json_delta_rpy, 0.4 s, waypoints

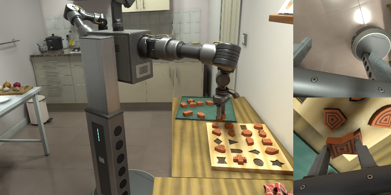R 256 -544 868, 0 0 -100, -100 -4 0, 47. L 371 517 1097, 0 0 -100, 0 -100 0, 110. Base. Camera -939 -1059 1433, 71 62 -34, 65 -76 -5

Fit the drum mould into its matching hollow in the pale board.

{"right": {"position": {"x": -132.6, "y": -63.5, "z": -0.1}, "rotation": {"roll": -0.1, "pitch": 0.1, "yaw": 11.9}, "grip": 0.34}, "left": {"position": {"x": 0.1, "y": 0.3, "z": -0.2}}, "base": {"forward": 0.1, "left": 0.0, "turn_left": 0.0}}
